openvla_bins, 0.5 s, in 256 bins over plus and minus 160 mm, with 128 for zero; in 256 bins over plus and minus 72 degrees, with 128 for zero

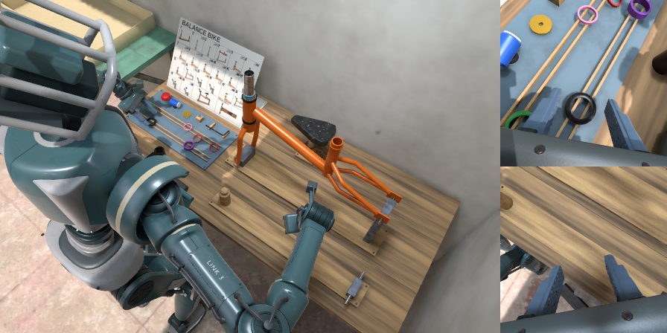R 138 163 994, -5 23 97, 99 -11 8, 54. L -402 -199 1428, 55 61 57, -30 78 -55, 57. Base. Camera 1106, 0 -57 -82

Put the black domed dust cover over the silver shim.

128 128 128 128 128 128 124 128 134 137 128 128 128 133 128 128 128
